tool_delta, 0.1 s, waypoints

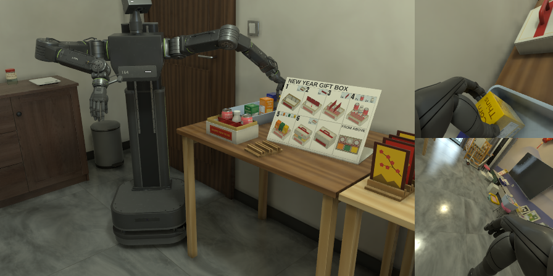R -439 461 1542, 0 100 0, 4 0 -100, 81, tips 13 -10 103, 18 89 104, 3 90 105, -11 90 102, -24 88 86. L 398 524 2022, 0 100 0, -98 0 -22, 47, tips 13 -9 104, 20 -69 105, 5 -68 105, -8 -34 51, -17 -33 47. Base. Camera 1386, -1 35 94, 100 2 0

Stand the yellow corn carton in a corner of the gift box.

R500500500500500500500 L505507412500500500485t501489499i500506500m500507499r499499496l500499497 B500500500
